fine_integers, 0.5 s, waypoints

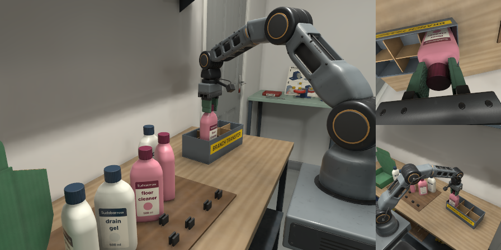R 550 -246 217, 0 0 -100, 15 99 0, 34. Base. Camera 132 711 456, 46 -84 -28, -88 -48 0
55020,-24642,21676,2294,31289,-11,3374,0,0,0

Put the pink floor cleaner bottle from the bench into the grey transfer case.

54938,-24645,18801,2217,31216,-6,24,5,1,-1
